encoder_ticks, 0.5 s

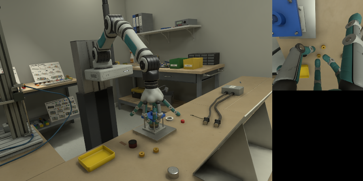R joints 19 56 71 -1 51 41, 696 -220 133, 3 -3 -100, 52 -86 4, 32, tips 0 -24 147, 110 -36 132, 14 20 147, -14 19 146, -111 -36 131. Torso joints 741. Camera 1165 -801 465, -68 70 -25, 73 68 -8
2261,2681,2856,2035,2629,2513,32,0,-24,147,110,-36,132,14,20,147,-14,19,146,-111,-36,131,741

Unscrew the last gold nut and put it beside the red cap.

2195,2505,3127,1986,2501,3180,32,0,-24,147,113,-37,128,14,20,147,-14,19,146,-113,-37,129,741
